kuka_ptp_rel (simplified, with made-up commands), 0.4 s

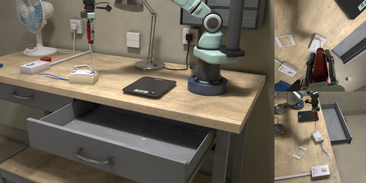R joints 27 51 -3 51 -10 76 -32, 459 -239 369, 1 0 -100, -23 97 -1, 27. Camera 658 1141 617, -27 -90 -35, -96 29 0

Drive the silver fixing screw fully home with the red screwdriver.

PTP_REL {A1 0.42, A2 1.19, A3 6.31, A4 -2.20, A5 21.37, A6 0.32, A7 29.72}
GRIP(0.0)
